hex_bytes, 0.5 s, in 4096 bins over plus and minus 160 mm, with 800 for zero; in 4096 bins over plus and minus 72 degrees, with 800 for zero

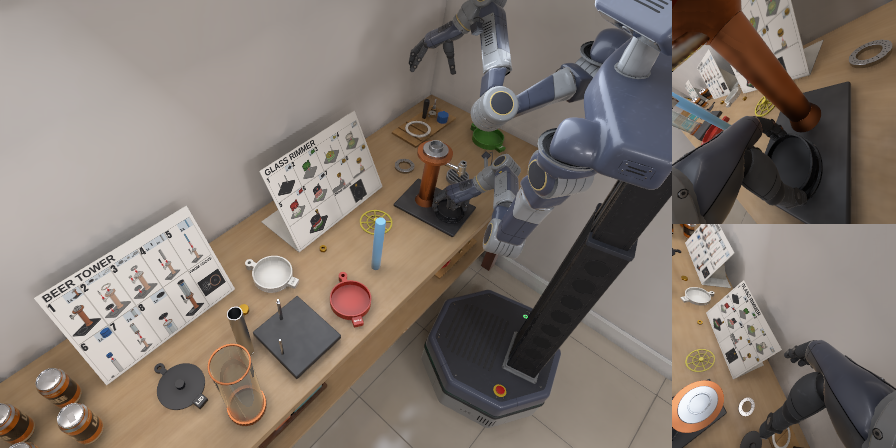R 284 721 1221, 0 100 0, -99 0 17, 96, tips 15 -12 123, 21 106 124, 4 106 125, -13 107 122, -28 104 102. L 391 1155 1070, -10 100 0, 100 10 0, 85, tips 16 4 124, 24 -96 125, 6 -97 125, -10 -43 56, -22 -42 51. Base. Camera 1196, 0 76 65, 100 0 0

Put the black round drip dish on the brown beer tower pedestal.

8008008008008008000008008008008008008008008008008008008008008008007F681984E76E7FE7FE448800800800800800800800800800800800800800800800800800800
